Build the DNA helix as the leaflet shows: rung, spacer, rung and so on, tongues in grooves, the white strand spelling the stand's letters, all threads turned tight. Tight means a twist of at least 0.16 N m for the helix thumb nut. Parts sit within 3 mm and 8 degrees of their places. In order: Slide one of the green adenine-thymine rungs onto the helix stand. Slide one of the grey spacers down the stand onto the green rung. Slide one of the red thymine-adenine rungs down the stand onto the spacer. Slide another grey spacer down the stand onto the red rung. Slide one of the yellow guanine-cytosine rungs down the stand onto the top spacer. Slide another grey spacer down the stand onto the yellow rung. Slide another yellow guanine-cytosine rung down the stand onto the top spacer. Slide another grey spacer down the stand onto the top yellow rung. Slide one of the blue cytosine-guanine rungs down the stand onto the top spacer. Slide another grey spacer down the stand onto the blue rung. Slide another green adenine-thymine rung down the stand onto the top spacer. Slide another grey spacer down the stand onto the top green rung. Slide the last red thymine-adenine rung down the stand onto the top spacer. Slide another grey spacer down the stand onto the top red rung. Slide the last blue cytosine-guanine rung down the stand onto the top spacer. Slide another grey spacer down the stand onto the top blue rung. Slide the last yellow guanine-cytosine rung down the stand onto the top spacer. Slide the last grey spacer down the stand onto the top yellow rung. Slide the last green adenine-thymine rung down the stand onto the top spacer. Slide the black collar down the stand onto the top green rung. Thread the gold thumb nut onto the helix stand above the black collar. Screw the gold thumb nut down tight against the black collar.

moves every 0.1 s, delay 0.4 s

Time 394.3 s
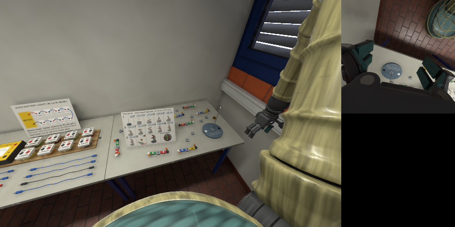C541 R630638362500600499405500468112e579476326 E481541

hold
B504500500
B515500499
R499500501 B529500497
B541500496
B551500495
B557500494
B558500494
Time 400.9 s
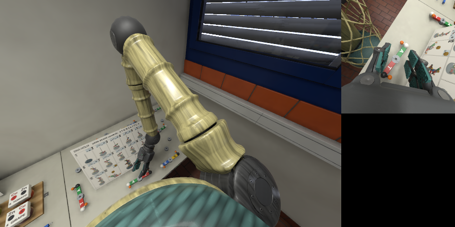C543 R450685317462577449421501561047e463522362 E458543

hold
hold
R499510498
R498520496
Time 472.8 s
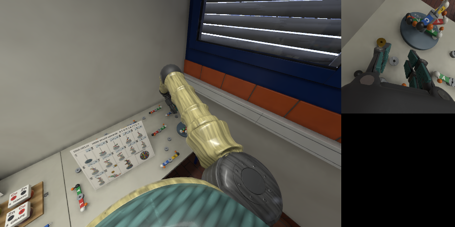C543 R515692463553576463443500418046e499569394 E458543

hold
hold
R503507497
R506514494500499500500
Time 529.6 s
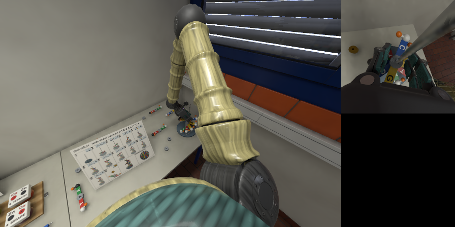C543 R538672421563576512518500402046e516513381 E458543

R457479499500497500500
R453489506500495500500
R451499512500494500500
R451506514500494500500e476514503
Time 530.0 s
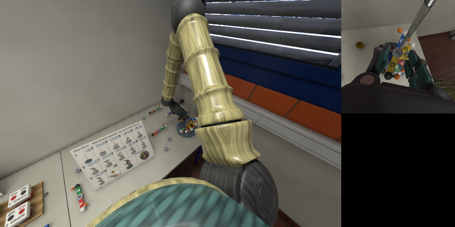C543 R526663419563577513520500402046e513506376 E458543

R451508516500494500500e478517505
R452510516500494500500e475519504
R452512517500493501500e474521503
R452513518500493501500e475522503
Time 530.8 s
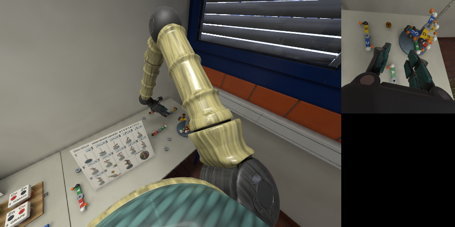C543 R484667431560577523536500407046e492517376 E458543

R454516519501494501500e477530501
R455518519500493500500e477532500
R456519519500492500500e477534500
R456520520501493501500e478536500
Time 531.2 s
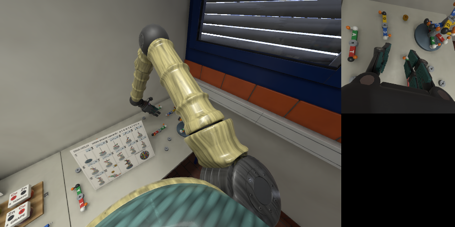C543 R467672438558577528544499410046e483526377 E458543

R457521520501493501500e479538499
R463521518501494501500e482536498
R470521515501494501500e484534498
R481519512e490528499
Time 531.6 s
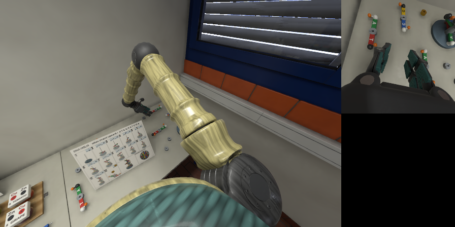C543 R447680447555577533552499415046e473540378 E458543

R489516508e495522500
R496510505
R499505502
R500501501500499500500
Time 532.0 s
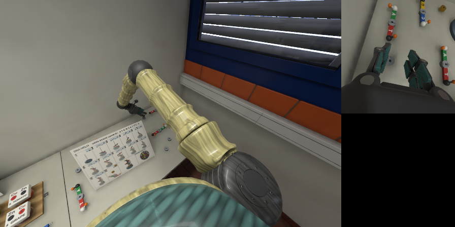C543 R432690454552577537559499419046e465557377 E458543

hold
hold
hold
hold
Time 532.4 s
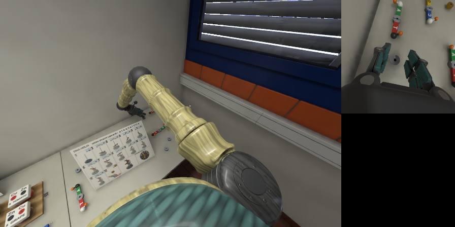C543 R430694456552577538559500420046e464564377 E458543

hold
R501499500
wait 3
R503508502
R506516504500501500500
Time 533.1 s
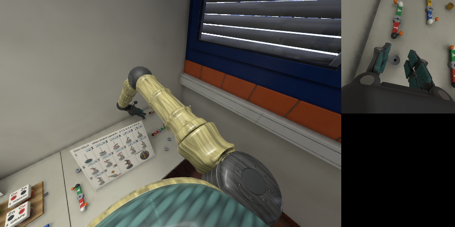C543 R430693456551577538560500420046e464564377 E458543

R506519504
R503517502
R501513500
R500509499501500500500
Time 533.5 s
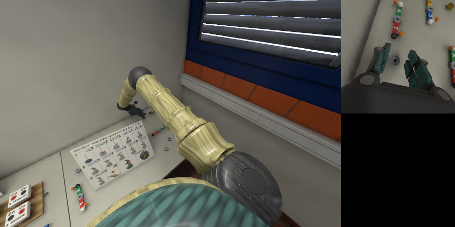C543 R431695457551577538560500420046e464565378 E458543

R500506499
R500504500
hold
hold
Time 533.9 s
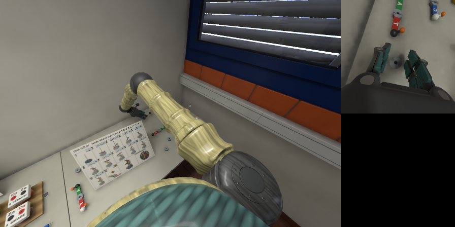C543 R433703458552577538559500419046e463572378 E458543

hold
R500499499500500500460
R500499500500500500460
R500500500500500500460
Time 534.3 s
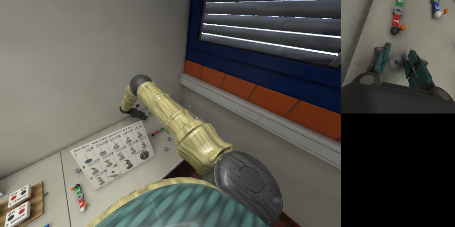C543 R433704458552577538559500419046e463573378 E458543

R500500500500500500467
hold
hold
hold
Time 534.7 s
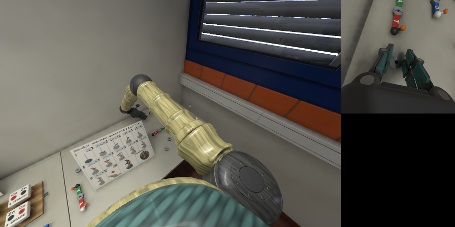C543 R433704458552577538559500419033e463573378 E458543

hold
R500494499
R500487499
R500475499500501500500
R502465499e508470502
R508455497500503500500e513461504
R515451495499505500500
R522452492499505500500
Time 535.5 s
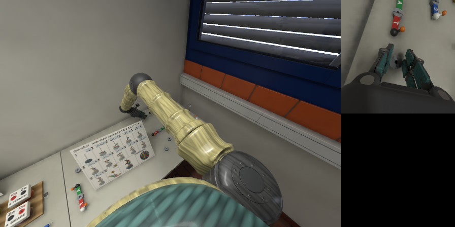C543 R433700458552577538559500419033e464568377 E458543

R527454490500505499500
R531457489500506499500
R534458488499506499500e527456499
R538461488499506499500e529458498
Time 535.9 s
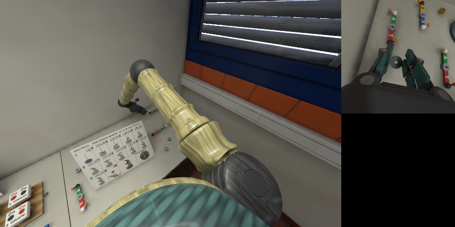C543 R437681456553577536555501417033e470548378 E458543

R539463487500505500500e530459496
R540465486500505500500
R541466486499506499500
R542468486499506499500
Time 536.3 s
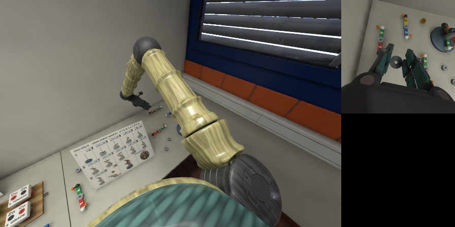C543 R451663451556577532549501413033e481528377 E458543

R543470485500506499500e532467492
R545472485500506499500e534469492
R545473485499505499500e534471490
R546474484499505499500e534472489
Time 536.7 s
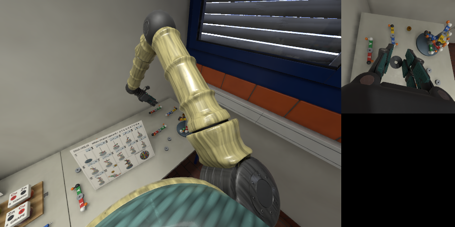C543 R468648446557577528543501410033e494511374 E458543

R547475484500506499500e534473488
R547477484500506499500e534476487
R548480483499505499500e534478486
R549482483499505499500e534479486
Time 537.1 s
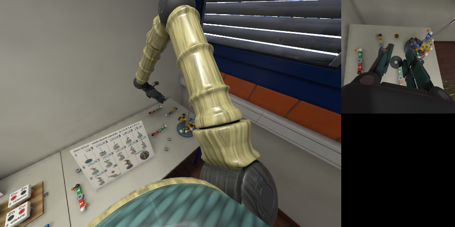C543 R485638440559577524537501407033e505501370 E458543

R550484484500506499500e533481487
R551488483500506499500e533484487
R550493483500505499500e531487488
R544499485500504499500
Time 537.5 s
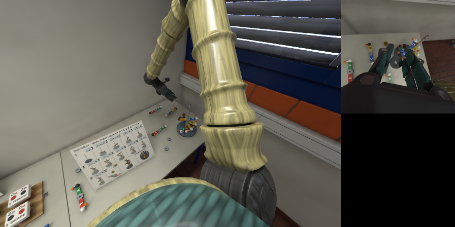C543 R508627432561577519529500404033e525487363 E458543

R534505488500504500500
R522509493
R512510496
R505509498
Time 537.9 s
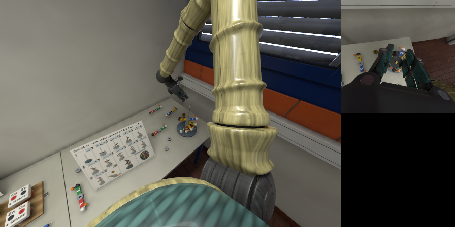C543 R529623424562577515522501402033e538482358 E458543

R502505499
R501502499
hold
R500500499
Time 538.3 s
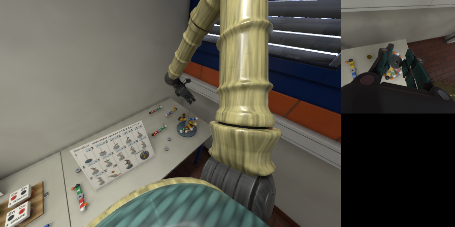C543 R538627421563577513520500402033e540482358 E458543

hold
hold
hold
hold
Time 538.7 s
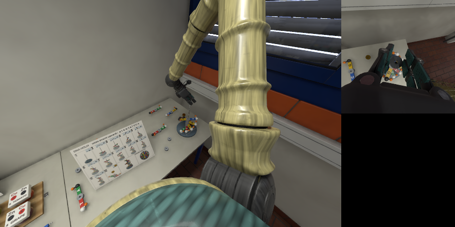C543 R538628421563577513519500402033e539483359 E458543

R499500499
hold
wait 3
R501501498
R501503498e502503503
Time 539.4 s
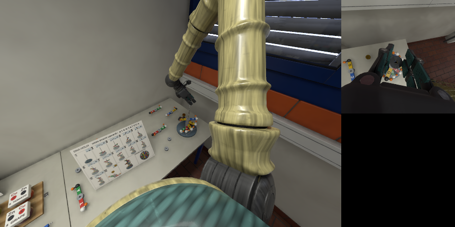C543 R538628421563577513520500402033e539483359 E458543

R500505499
R500505500
R500505500
R499505499
R499505499
hold
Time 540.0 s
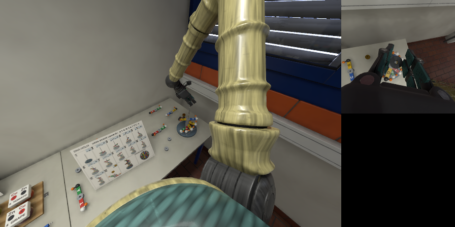C543 R538630421563577513520500402033e539484360 E458543

hold
hold
R500503499
R500507499
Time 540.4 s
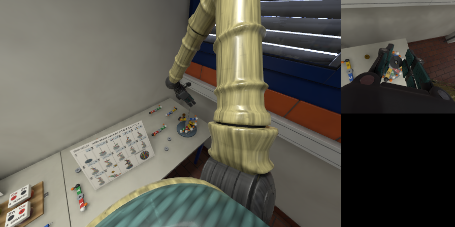C543 R538632421563577513520500402033e538485361 E458543

R500509499
R500510499
R500512499e498509508
R500515500e498511510
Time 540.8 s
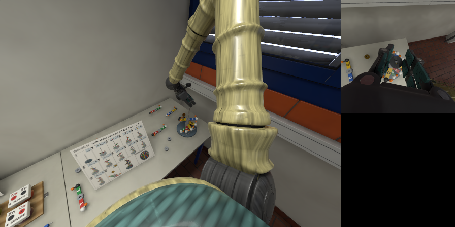C543 R539633421563577513519500402033e538485362 E458543

R500521500e494514513
R499527499e490518515
R499531499e488521517
R499533500e488523518
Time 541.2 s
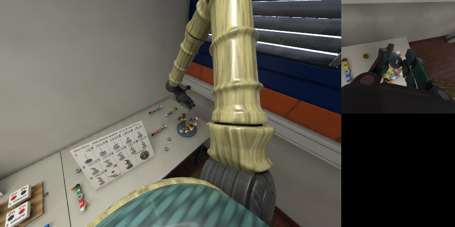C543 R539639421563577513519500402033e536489366 E458543

R500534500e488524518
R500533499e489524517
R500528499e491521514
R499523499e493518511
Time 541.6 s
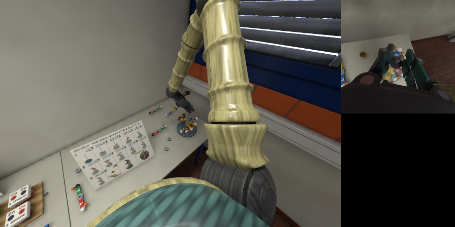C543 R539652421563577512519500402033e531498373 E458543

R499517499
R500511499
R500506500
R500504499
